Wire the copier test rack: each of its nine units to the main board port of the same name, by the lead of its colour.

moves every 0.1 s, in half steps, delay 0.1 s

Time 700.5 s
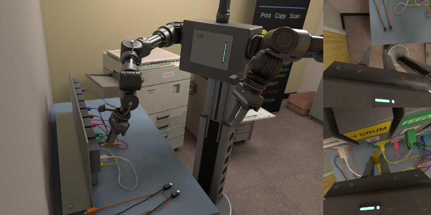C525 R447655478462591485463500593017e464572544 L559602441466594496487500599032e643536452

R474498490
R466498487
R472500488
R480500490
R480498492
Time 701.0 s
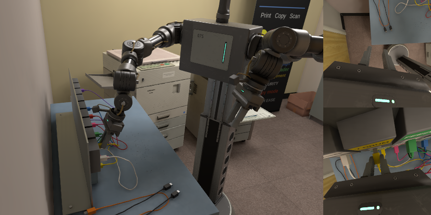C525 R441655475462591485463499593017e466572543 L559602441466594496487500599032e643536452

R474498490498500502500
R468500487498500506500
R470500488
R472500488496500506500
hold
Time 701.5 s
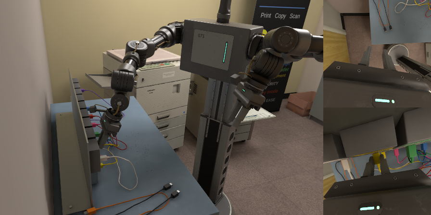C525 R439655474461591485463499593017e469573541 L560602442466594496487500599032e643536452

hold
R486500494
R496500498498500500500
R502500500500500498500
hold
